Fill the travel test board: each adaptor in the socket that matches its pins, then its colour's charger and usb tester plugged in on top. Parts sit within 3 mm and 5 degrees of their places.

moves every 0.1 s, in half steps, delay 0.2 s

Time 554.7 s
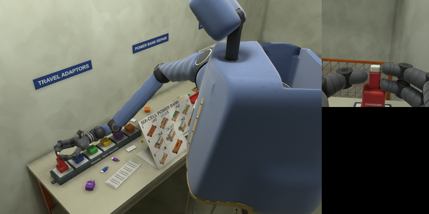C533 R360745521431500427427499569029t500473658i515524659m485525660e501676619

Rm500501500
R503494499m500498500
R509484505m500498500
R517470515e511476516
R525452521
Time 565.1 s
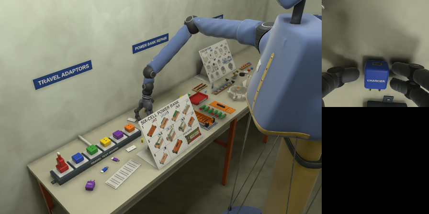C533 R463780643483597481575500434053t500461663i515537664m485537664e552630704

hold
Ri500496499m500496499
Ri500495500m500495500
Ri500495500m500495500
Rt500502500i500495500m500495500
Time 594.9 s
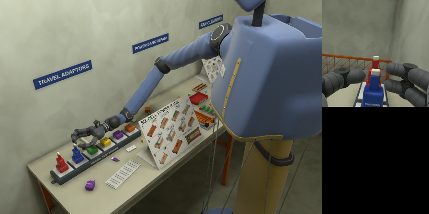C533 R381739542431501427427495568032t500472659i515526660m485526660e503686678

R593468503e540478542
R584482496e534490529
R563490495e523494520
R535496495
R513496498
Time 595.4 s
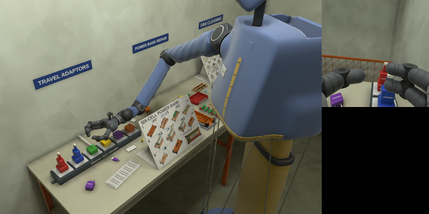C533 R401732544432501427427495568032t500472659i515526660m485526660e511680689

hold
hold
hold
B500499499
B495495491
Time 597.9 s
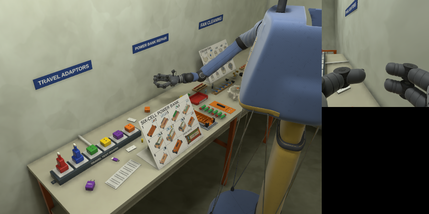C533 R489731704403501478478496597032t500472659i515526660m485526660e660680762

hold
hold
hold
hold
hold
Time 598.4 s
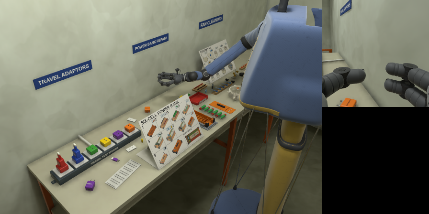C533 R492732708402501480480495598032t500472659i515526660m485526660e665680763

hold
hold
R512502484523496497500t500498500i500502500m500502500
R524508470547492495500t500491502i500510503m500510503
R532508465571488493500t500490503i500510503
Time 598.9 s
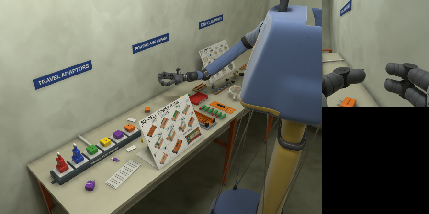C533 R494732706402504478478485596033t500471659i515527660m485527660e665679763

R533510464589480490500m500508503e507438527
R529506466598472490500i500504501e501428531
R527506470598466490500e495432527
R524506470600458491500e491438523
R522506474599452493500e485440521
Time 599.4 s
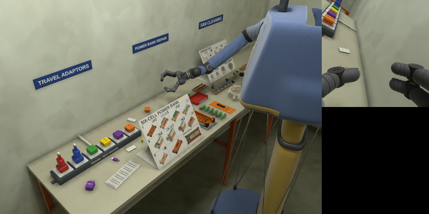C533 R501736698408527472462428557052t500462661i515536663m485536663e666665769

R521506473594446495500
R520506474591442495500
R519506476586436495500
R518508478583430497500e451452513
R516510477578426497500
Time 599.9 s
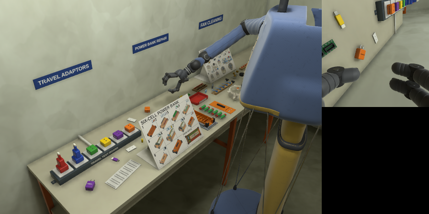C533 R507739692426558467458421455052t500462662i515537663m485536663e660653773

R514510476574422497500
R514510476568416498500
R514512476564412498500
R515512479558410499500e410462496
R512514479552406498500e400456492
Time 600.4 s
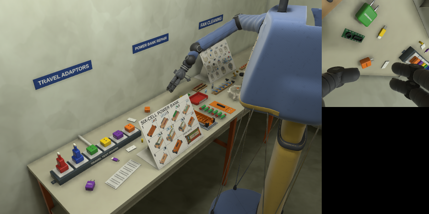C533 R512744686450579465516468406052t500462662i515537663m485536663e643644774

R512516479548402498500
R510518478540400498500
R510520478534398497500
R510522478528398496500e388468469
R510524478521396496500e385466463
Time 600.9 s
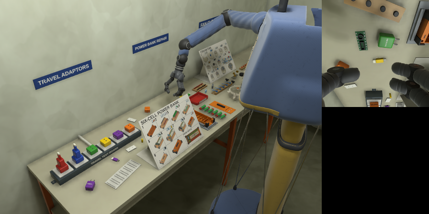C533 R516750682481592467587500450052t500462662i515537663m485536663e618635770

R510524478515394497500e388470458
R510528478509394496500e388476450
R511532477503394495500e386480442
R510536478495396493500e385484435
R510540478491400492500e388494430
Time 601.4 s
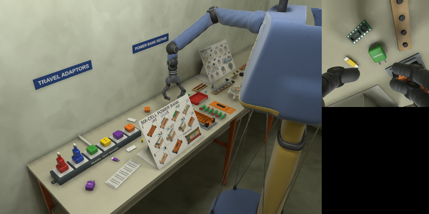C533 R519757678510595472594500533052t500462662i515537663m485536663e589628758

R508542486492428493500e416504442
R505538491493456496500
R504526498497478498500
R502514497498488499500
R502504497
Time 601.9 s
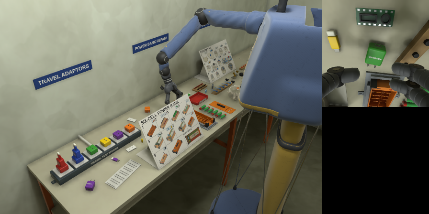C533 R521767676530593477560500580052t500462662i515537663m485536663e571628746

hold
hold
hold
hold
hold
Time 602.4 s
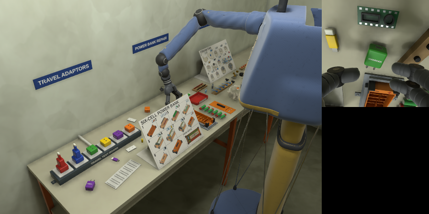C533 R521768675530593478559500581052t500462662i515537663m485536663e570628745

hold
hold
R503498499
R504498500
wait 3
R497516498
R494534499500502500500
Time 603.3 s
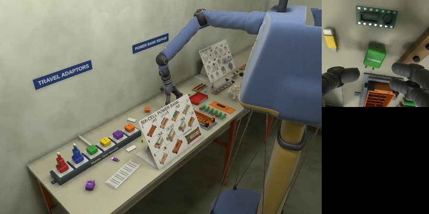C533 R522769676530593478559500581052t500462662i515537663m485536663e571628745

R494542499
R493536500
R498528499
R501518498
R501508498
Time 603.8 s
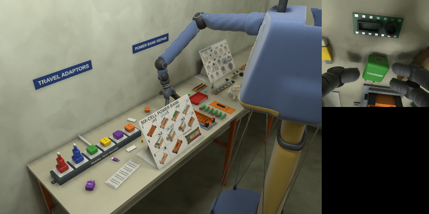C533 R520778676531592477560500580052t500462662i515537663m485536663e569635742

R501504498
hold
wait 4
Rt500506497i500495497m500496497
hold
Rm500496497
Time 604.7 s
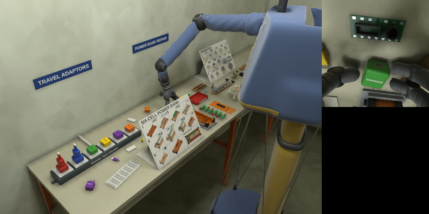C533 R520780676530593477560500580052t500462662i515537663m485536663e569636742

Ri500497499m500497499
Ri500494500m500495500
Rt500496502i500499500m500495500
Rm500495500
Rm500495500
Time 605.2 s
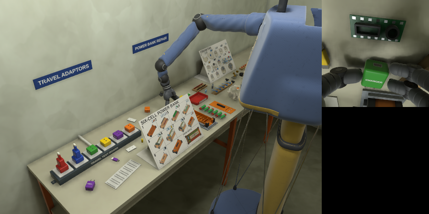C533 R520780676530593477560500580041t500467659i515530661m485530660e569636742

Rt500498500m500495500
Rm500495500
Rm500495500
Rm500495500
Rt500505498i500496498m500497498
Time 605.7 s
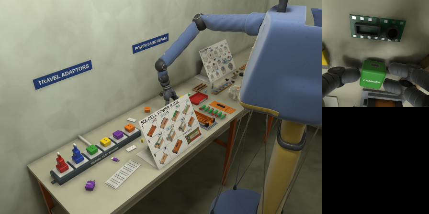C533 R520780676530593478560500580042t500463660i515531661m485523660e569636742

Rt500515494i500488495m500491495
Rt500524489i500481492m500484491
Rt500525488i500482492m500481489
Rm500480490
Rt500524487i500484494
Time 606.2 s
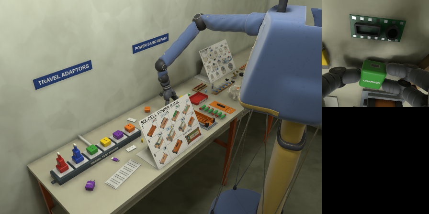C533 R520780676530593478560500580035t500466659i515525658m485521659e569636742

hold
hold
R502476497
R500450496
R488424488497496505500
R476410477491490511500
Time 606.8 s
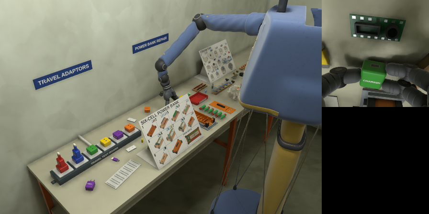C533 R520775676530593478560500580034t500467659i515526658m485521659e569633743

R455408458486486515500e501448505
R436416439484482519500
R421432426481480524500
R413446419481478528500
R411462418482476531500
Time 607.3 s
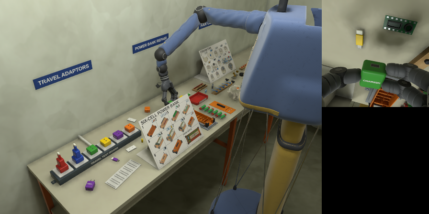C533 R507754664519593470547518587034t500467659i515526658m485521659e569622744

R411472415481474533500
R410482412480474537500
R408488411481474540500
R407490413484474544500e476528477
R407492413484474546500e479526476
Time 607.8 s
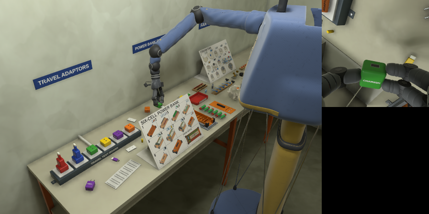C533 R483747641501590457516542589034t500467659i515526658m485521659e562624738

R409492414486474547500e480532474
R409492414490474550500
R412496413491476551500
R410496412493478552500
R410496412495478553500
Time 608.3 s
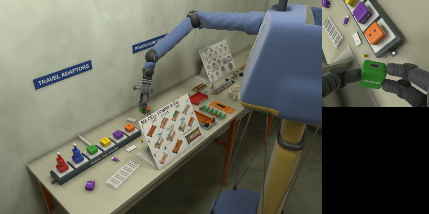C533 R458745618478580445475550583034t500467659i515526658m485521659e555631729

R409494414496480554500
R409494414497482552500e460538442
R410496412500484551500e449512428
R406496410503486550500e440498412
R406494410504488549500e444508405
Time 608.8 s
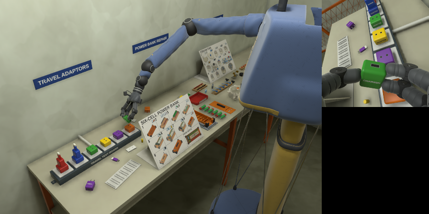C533 R434744595457564436440533573034t500467659i515526658m485521659e544638713

R408496411505490547500e444516393
R405496412506492545500e448520384
R405496412506494541500e450520371
R407500413506496538500e455528360
R418504419505498531500e465542366
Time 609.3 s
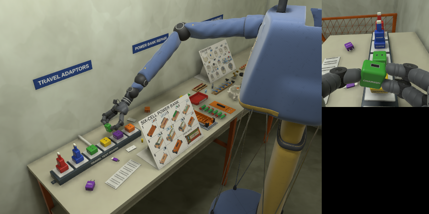C533 R411742574443548433426506567034t500467659i515526658m485521659e530639684

R433512433505500524500e479550381
R455520458503500515500e493554413
R482530480501502510500e502552445
R495526497
R501516498
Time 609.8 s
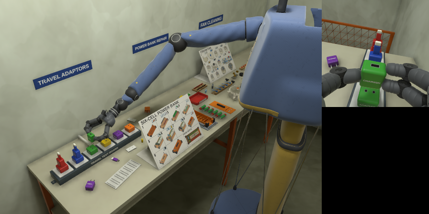C533 R393745557437538433424488564034t500467659i515526658m485521659e525648659

hold
hold
hold
hold
hold
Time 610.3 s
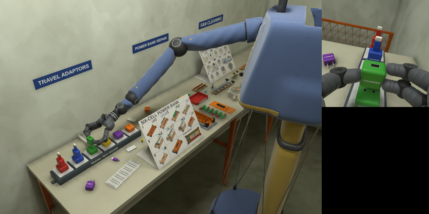C533 R393749557435537433425487565034t500467659i515526658m485521659e526650658

hold
hold
R502498501
hold
hold
R503496499
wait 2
R501500498
R501504498
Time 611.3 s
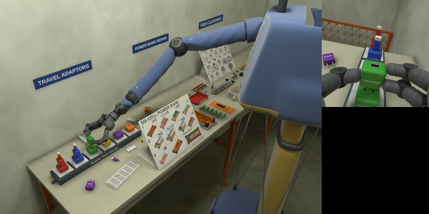C533 R393749558435537433425487565034t500467659i515526658m485521659e526650658

R502506497502498501500
R502506497
R502506497
R501508498
R503508499
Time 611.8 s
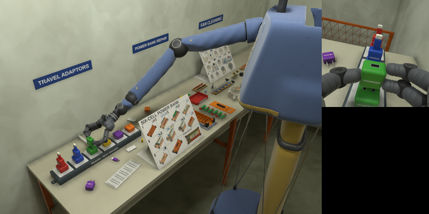C533 R393750557436537433425486565034t500467659i515526658m485521659e526652656

R503506499
R503506499
hold
hold
hold
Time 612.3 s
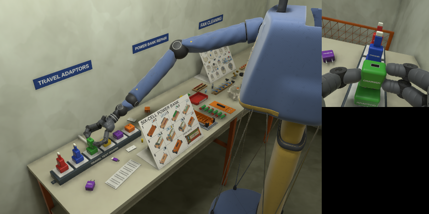C533 R393752558436537433425486565034t500467659i515526658m485522659e526654656

R502498497
R502492497
R500490496500502500500
R500492493500504500500
R501496494499504502500
R502502497
